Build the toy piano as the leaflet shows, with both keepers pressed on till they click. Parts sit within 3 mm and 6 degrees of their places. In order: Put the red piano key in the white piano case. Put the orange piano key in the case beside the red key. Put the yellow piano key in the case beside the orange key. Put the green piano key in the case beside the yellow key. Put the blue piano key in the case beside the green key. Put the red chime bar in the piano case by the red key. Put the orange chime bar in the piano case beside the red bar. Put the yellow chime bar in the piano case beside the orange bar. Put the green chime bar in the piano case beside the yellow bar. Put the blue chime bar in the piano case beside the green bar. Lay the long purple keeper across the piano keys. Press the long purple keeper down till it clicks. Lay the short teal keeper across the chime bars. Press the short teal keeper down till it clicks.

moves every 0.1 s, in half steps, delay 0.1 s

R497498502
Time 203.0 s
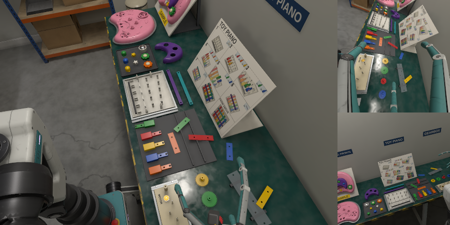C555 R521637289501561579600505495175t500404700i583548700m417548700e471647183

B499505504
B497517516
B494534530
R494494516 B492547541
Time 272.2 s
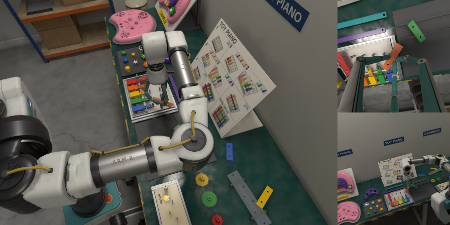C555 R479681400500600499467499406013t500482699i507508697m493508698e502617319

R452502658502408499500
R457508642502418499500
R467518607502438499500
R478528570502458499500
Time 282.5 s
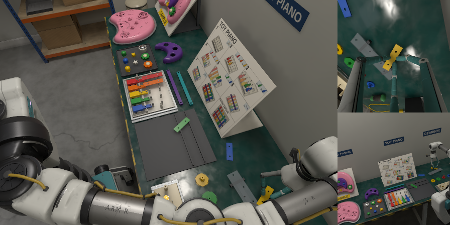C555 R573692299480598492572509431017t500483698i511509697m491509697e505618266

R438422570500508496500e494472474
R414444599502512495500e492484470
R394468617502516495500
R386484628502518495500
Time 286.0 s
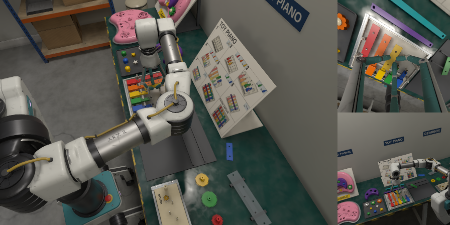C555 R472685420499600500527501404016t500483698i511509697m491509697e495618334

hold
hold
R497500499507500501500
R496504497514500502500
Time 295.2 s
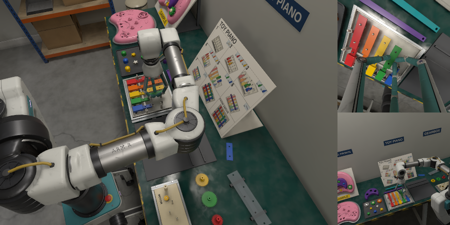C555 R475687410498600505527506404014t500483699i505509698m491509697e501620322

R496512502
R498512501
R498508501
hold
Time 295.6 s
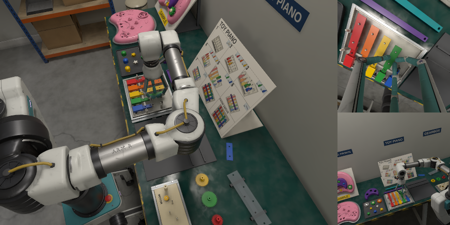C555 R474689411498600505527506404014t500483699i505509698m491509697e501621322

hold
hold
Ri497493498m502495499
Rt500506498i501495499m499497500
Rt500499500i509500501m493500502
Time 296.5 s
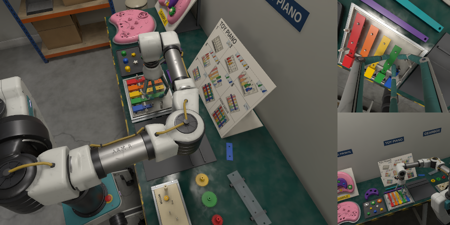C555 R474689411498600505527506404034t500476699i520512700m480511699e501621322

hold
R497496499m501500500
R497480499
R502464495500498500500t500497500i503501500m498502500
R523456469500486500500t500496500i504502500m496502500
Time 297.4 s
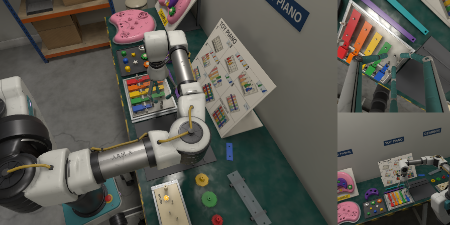C555 R484683399498600505544505410043t500472699i524514700m476514700e505618309

R614502368497442499500
R617502369497442499500
R619502370497442499500
R623502372497440499500
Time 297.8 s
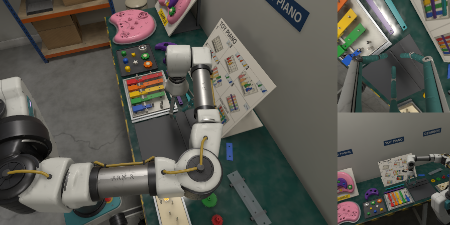C555 R502684379497600503568504427043t500472699i524514700m476514700e508618288

R626504373497440499500
R629504376498440496500
R632504382498440496500
R639502391498440496500
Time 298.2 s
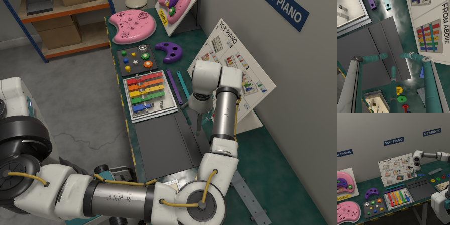C555 R522685360497600502588503452043t500472699i524514700m476514700e506619271

R645504404499442498500
R641514424499446498500
R627526441499454498500
R591538463498468496500
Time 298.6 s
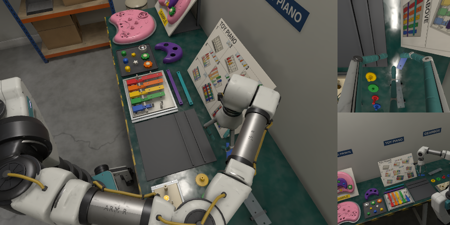C555 R544687346497600501598503479043t500472699i524514700m476514700e505619266

R555542480498480496500
R523534491
hold
hold
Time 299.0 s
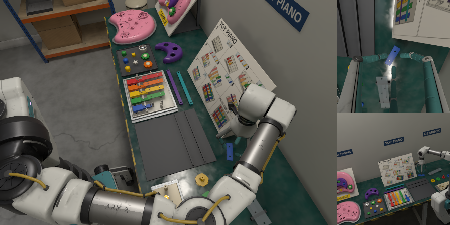C555 R551692344498600500599502487043t500472699i524514700m476514700e505620268

R498500501
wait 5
R496496502
hold
hold
R496508502
R496522502502500499500
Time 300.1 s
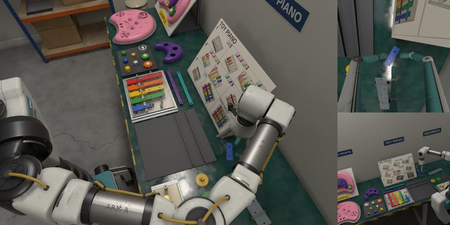C555 R551693344498600500599502487043t500472699i524514700m476514700e505621268

R496530502
R498530501
R498520501e501504502
hold
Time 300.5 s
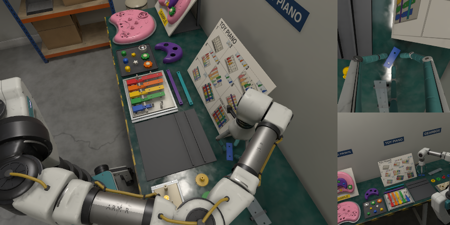C555 R551697344498600501599502487043t500472699i524514700m476514700e505622267

hold
Rt500502500i498499500m502499500
Rt500508500i493496500m507497500
Rt500512500i490494500m510495500
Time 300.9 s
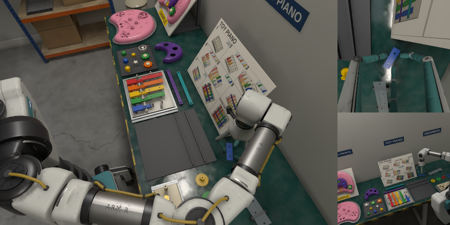C555 R551697344499600501599501487042t500474699i524514699m475514699e505622267

Rt500512500i490494500m510495500
Rt500496500i490494500m510495500
Rt500503499i495496498m503498499
Rt500507498i490494496m507495497
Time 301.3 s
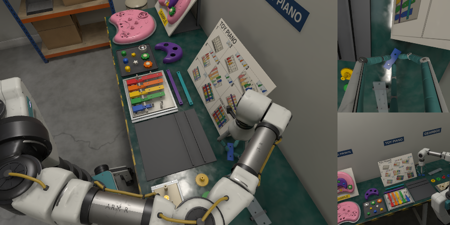C555 R551697344499600501599501487025t500481699i518511700m486509700e505622267

Rt500511498i489493496m507495497
hold
Rt500508498
hold
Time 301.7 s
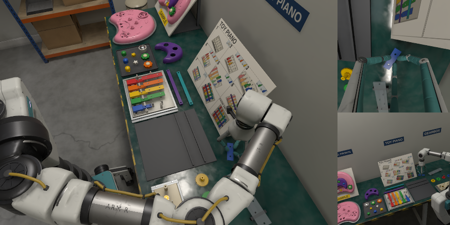C555 R551697344498600501599502487017t500484699i510511698m490510698e505622267

Ri496493498
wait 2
R497502499
R497498499
hold
R497496499
R496484500
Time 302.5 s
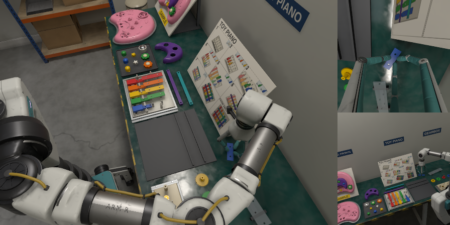C555 R551697344498600501599502487017t500484699i510511698m490510698e505622267

R496464500
R487434506500504500500
R473410513500510500500
R438410528500522500500
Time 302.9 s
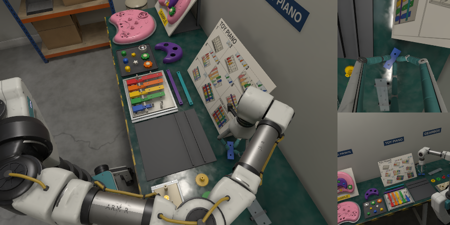C555 R550690344498600501599502485016t500484699i509510698m490510698e505619267

R403424542497536499500
R371452559497548499500
R354472570497556499500
R346488581500560500500
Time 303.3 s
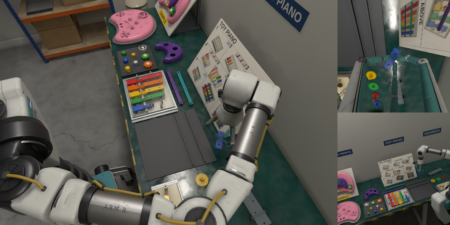C555 R537681351499600501595501468016t500484699i509510698m490510698e506616267

R345494588500564500500
R348496595500564500500
R352498602500564500500
R358498610500564500500e507500603
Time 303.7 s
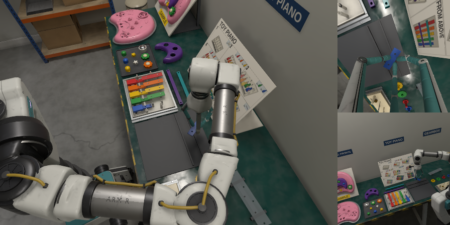C555 R511680366500600500577500437016t500484699i509510698m490510698e507616277

R362498615500566500500e503498618
R369498620499566503500e496496631
R375498624499564503500
R386502623501560502500
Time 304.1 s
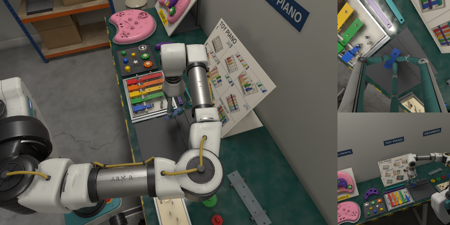C555 R491681384500600500552500414016t500484699i509510698m490510698e507615297

R399506613500554500500
R423518585500540500500
R450526557500526500500
R474524528
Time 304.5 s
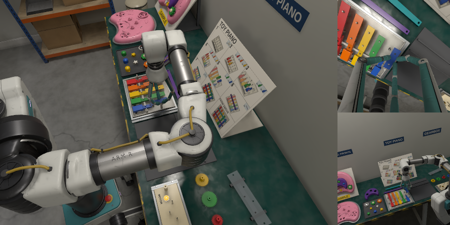C555 R478683399499600499530499405016t500484699i509510698m490510698e504616314

R488516512
R494506505502502499500
R496500502
hold
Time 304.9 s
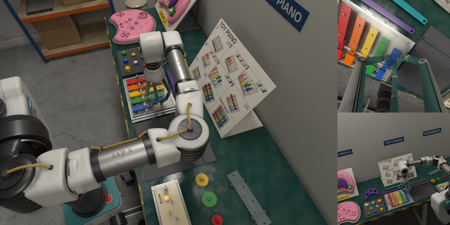C555 R477685400500600500527500404016t500484699i509510698m490510698e503618315

hold
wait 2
R497502504504500498500
R496506506507498497500
R496508506
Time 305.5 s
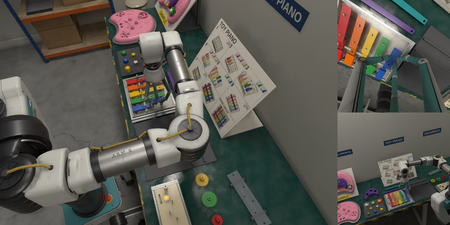C555 R477685400500600501527501404016t500484699i509510698m490510698e504618315

R497508504505500497500
R497510504
R498512501
R498514501
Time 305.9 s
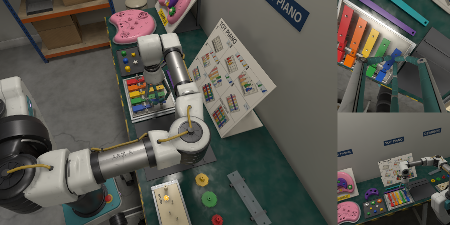C555 R477686401501600504528503404012t500486699i507505696m490511698e504618314

R498514501
hold
hold
hold
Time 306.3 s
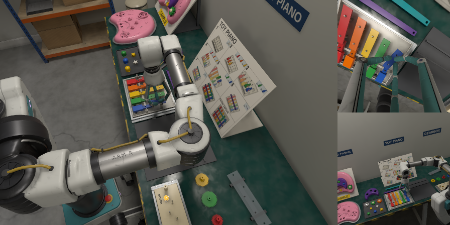C555 R477688401501600504528504404011t500486698i506504696m490512698e504619314

R498502501
R498494501
R498488501
R496482502
R496482500
